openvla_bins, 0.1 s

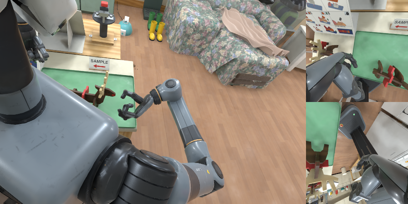R -137 7 768, -97 -22 -12, -23 97 11, 26, tips 17 17 107, 27 76 109, 6 43 75, -13 40 67. L -444 -163 781, 39 86 32, 73 -8 -67, 26, tips 17 -17 108, 27 -76 109, 6 -43 75, -13 -40 67. Base. Camera 872, 24 -60 -77

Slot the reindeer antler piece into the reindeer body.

done
